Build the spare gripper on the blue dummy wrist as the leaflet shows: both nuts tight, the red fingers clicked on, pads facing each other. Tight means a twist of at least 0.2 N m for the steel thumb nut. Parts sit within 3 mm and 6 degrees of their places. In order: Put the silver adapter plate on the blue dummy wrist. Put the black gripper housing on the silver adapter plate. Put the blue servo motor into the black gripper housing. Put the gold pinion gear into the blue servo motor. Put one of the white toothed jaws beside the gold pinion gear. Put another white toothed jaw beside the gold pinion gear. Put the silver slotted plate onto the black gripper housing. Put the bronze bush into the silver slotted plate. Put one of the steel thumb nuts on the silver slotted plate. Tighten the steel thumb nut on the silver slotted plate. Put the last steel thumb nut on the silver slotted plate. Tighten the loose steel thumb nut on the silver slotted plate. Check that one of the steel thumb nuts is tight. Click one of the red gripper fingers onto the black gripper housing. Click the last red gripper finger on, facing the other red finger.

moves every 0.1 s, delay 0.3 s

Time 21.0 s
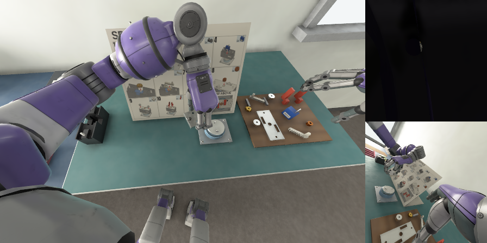C561 R595566300476594524433466566096t515488623i521606624m504606625r487607622e608574220 L515583299499600499467500594051t515487624i524421625m506421625r489457556e444559311 E515561

L514518500500506499500e513496501
L506510500500502499500e504496501
hold
L500500501
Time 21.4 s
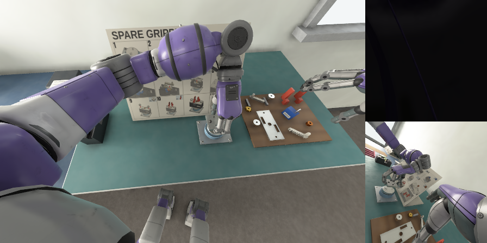C561 R595566300476594524433466566096t515488623i521606624m504606625r487607622e608574220 L531590299499600500491500600051t515487624i524421625m506421625r489457556e463554312 E515561

hold
hold
L500501499501500498500
L500503499501499497500
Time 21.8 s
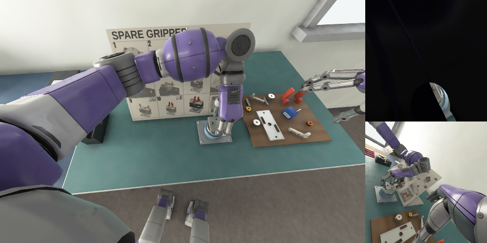C561 R595566300476594524433466566096t515488623i521606624m504606625r487607622e608574220 L532593299500600500493500600051t515487624i524421625m506421625r489457556e464554313 E515561

L500504499
L500504499
L500504499
L500504500
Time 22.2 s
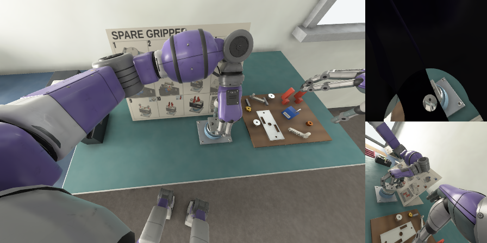C561 R595566300476594524433466566096t515488623i521606624m504606625r487607622e608574220 L532593299502600501492500600051t515487624i524421625m506421625r489457556e463554313 E515561

L500503500
L500503500
L500503500
L500504500
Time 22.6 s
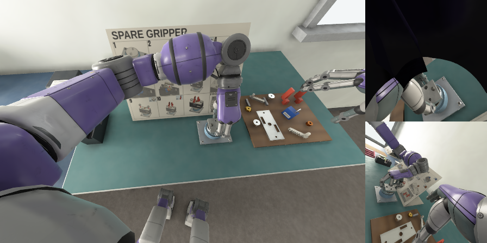C561 R595566300476594524433466566096t515488623i521606624m504606625r487607622e608574220 L532595299502600501492500600051t515487624i524421625m506421625r489457556e462555312 E515561

hold
hold
Lt500486499i499505500m500507499
Lt500495500i500502500m500503500
